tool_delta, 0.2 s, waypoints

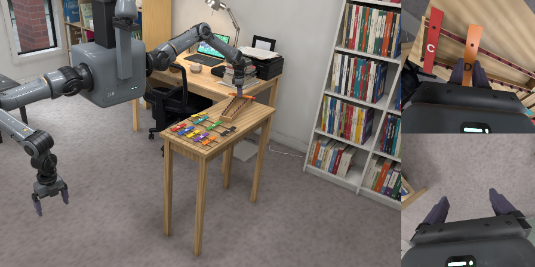R -518 954 1070, 0 100 0, 71 0 70, 94. L 311 915 2182, 14 99 1, -21 4 -98, 24. Base. Camera 1808, 3 49 87, 100 -6 0

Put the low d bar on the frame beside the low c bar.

R500500500 L507456507499501516490 B500500500
